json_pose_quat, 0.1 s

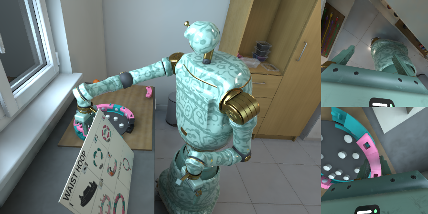R 620 -155 867, 0 1 -100, 69 73 1, 30. L 254 237 692, 0 0 -100, 0 -100 0, 110. Base. Camera 697 665 1533, -42 -73 -54, -89 45 8
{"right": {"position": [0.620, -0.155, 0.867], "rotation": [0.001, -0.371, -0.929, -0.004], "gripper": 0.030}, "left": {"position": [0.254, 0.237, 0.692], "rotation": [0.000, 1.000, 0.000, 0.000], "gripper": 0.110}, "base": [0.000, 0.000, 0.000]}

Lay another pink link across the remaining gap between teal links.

{"right": {"position": [0.620, -0.156, 0.855], "rotation": [-0.001, -0.372, -0.928, -0.001], "gripper": 0.001}}
